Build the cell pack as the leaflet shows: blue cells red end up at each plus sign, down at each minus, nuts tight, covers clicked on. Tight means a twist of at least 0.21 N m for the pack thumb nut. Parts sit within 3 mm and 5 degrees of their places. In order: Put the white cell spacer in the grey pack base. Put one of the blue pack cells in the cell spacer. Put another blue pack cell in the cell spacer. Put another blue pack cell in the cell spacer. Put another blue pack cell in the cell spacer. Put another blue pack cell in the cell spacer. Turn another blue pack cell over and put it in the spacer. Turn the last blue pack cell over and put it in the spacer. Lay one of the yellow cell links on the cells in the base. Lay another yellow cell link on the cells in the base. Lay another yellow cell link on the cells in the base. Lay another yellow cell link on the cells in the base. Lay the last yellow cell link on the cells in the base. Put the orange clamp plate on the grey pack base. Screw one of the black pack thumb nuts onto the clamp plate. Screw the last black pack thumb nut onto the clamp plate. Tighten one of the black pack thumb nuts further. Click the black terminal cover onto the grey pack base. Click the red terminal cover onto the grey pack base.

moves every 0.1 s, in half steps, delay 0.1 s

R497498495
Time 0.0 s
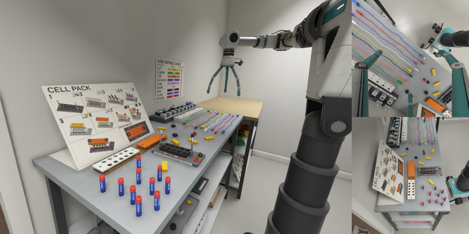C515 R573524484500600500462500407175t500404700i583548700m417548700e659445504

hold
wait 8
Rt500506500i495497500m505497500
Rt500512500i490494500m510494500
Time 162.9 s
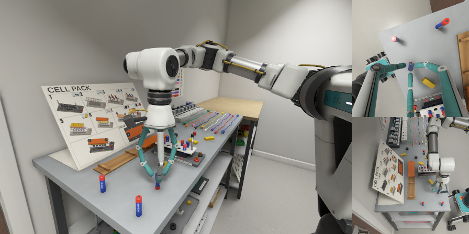C515 R491569344500600500480500598028t500479699i517510699m482510700e533481421

R501498498
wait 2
Rt500505500i496498500m505498500
hold
Rt500505500i496498500m504497500
Rt500505500i496498500m504497500
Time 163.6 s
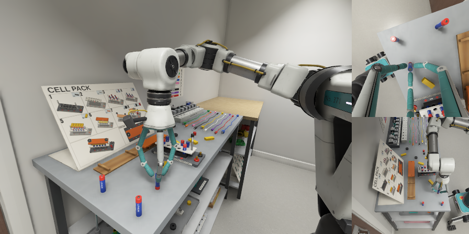C515 R491569344500600500480500598020t500484699i514508699m486509700e532481421

Ri496498500m504497500
Rt500505500i496498500m505498500
Rt500501500i500499500m501500500
Rt500505498i493496497m507496497
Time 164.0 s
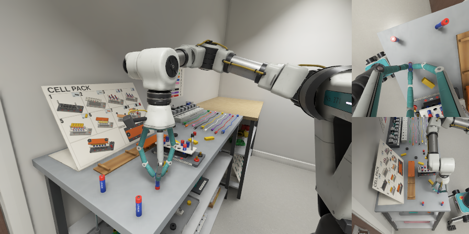C515 R491569344500600500480500598012t500489700i511507700m489506700e532481421

Rt500510496i486492494m514492494
Rt500513495i482490492m518489492
hold
hold
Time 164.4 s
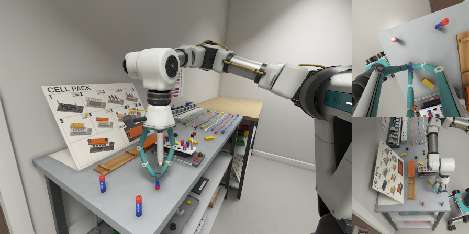C515 R491569345500600500480500598009t500490699i510506699m491505699e532481421

R503488505500498500500
R505476516500496500500
R512462541500492500500
R520454565500488500500
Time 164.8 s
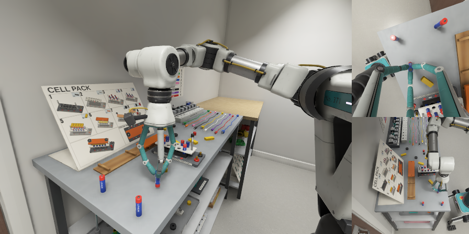C515 R491567346500600500479500598009t500490699i510506699m491505699e533480422

R527446590500482500500e572486572
R529442609500480500500e587484579
R534442621500478500500
R534444626501476498500
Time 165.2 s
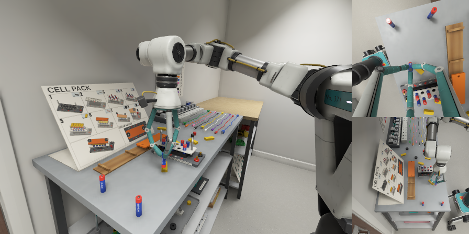C515 R496558363500600500469500595009t500490699i510506699m491505699e547477435

R534448628501476498500
R536454628503476499500
R536464628503476499500
R534476621502476501500e598520555
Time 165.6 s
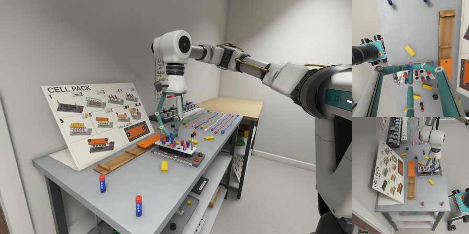C515 R500551382500600500458500591009t500490699i510506699m491505699e560478445

R528500601500482500500e581526544
R520524571501486498500e557526532
R511540539t500511496i483492493
R505544516
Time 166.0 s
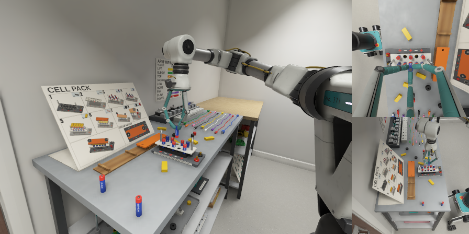C515 R505552398500600499448501586009t500490699i510506699m491505699e573482453

R503532503
R501516498502500501500
hold
R501500496
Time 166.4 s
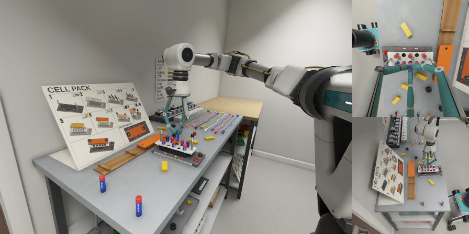C515 R505557399500600500448500585009t500490699i510506699m491505699e574485454

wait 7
R501496498
hold
hold
R501496496
R502498494504500501500
R502498494506500502500
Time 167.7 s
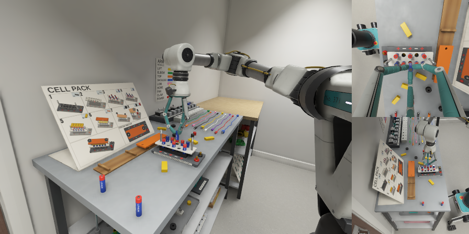C515 R505557399500600500448500585009t500490699i510506699m491505699e574485454

R502500492508500502500m518491492
R502500494508500500500
R502500494
R502502494506500500500
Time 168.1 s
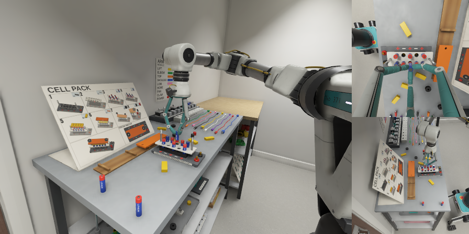C515 R505558399500600504448496585009t500490699i510506699m491506699e573483453

R502506494
R503510497
R501512496
R501512498
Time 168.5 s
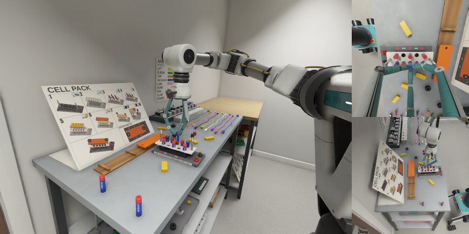C515 R505559399500600506448495585009t500490699i510506699m491506699e572484453

R501512498
R503512497
R503514497
R503514497
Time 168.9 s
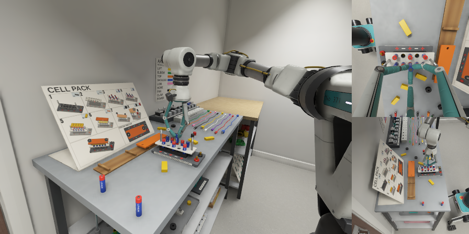C515 R505561399500600506448495585009t500490699i510506699m491506699e572485453

R501514498
R501512498
R501512498
R501510496
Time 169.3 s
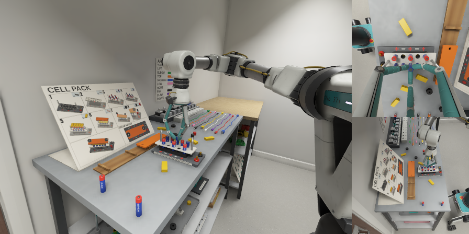C515 R505564399500600506448495585009t500490699i510506699m491506699e572486453

hold
Ri482492493m518490492
hold
hold
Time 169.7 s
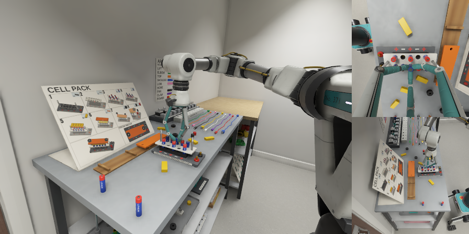C515 R505565399500600506448495585009t500490699i510506699m491506699e571486453

Rt500505498i491496497m509495496
Rt500499500i500499500m501500500
Ri501500500m499500500
Rt500499500i501501500m499501500
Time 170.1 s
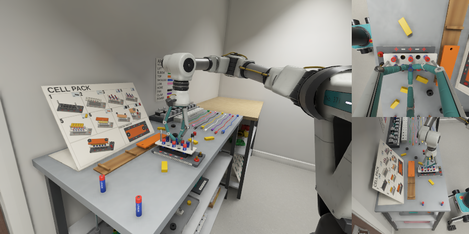C515 R505565399500600506448495585010t500489699i511506699m490506699e571486453

Rt500498500i501501500m498501500
Rt500498500i502501500
Rm498501500
Rt500498500
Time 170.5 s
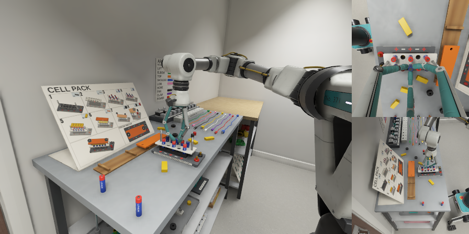C515 R505565399500600506448495585016t500487699i513508699m488507700e571486453

hold
Rt500498501
Rm499500500
hold
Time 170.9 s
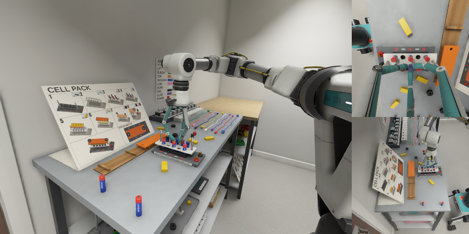C515 R505565399500600506448495585018t500485699i514508699m487508700e571486453

hold
R499480496t500495500i504503500m496503500
R493464487501500503500
R473454460506498506500m497502500e466466475
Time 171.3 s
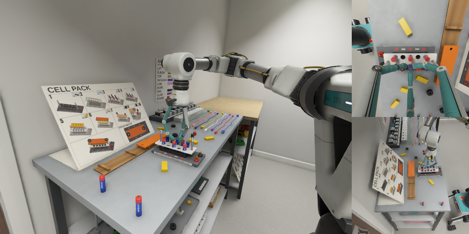C515 R505564399500600506448495585025t500481700i516510699m484510700e571486453

R449458428514496510500
R425468397521494515500i501500500
R411480376526494518500
R403488366527494521500e365452381
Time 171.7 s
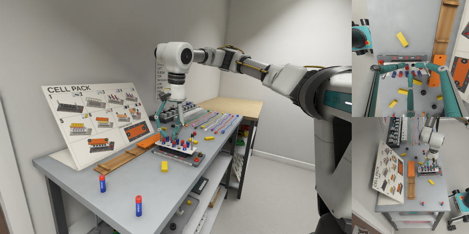C515 R494558386493599515446483583029t500479700i518511700m482511700e556478442

R400494362526494523500e369456363
R400498362526492523500
R400504362526492523500
R402508363526492523500
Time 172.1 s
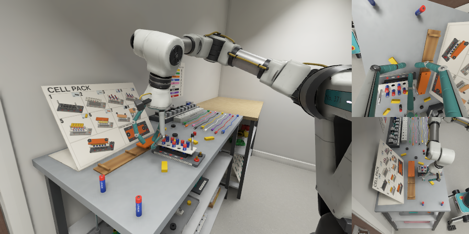C515 R479557368482594528446467578029t500479700i518511700m482511700e540472425

R401512365526492523500
R408514371525492522500
R416516384523492520500
R437518412518494516500
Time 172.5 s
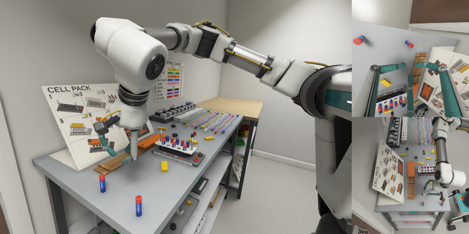C515 R462559348471587540448451570029t500479700i518511700m482511700e524471398

R458518441511496512500
R478512468
hold
hold
